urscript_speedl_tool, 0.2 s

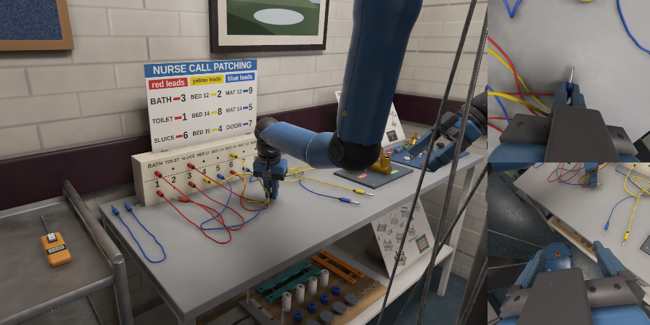R 444 277 789, -68 73 4, 5 0 100, 94. L 88 459 967, 9 97 22, 93 0 -36, 13. Base. Camera 1269, 0 35 94, 100 0 0

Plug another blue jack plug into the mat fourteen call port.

speedl(in_tool([0.000, 0.000, 0.000, 0.00, 0.00, 0.00]), a=5) # right
rq_move(0) # right
speedl(in_tool([0.005, 0.000, -0.020, 0.00, 0.00, 0.00]), a=5) # left
rq_move(255) # left
set_base([0.000, 0.000, 0.00])
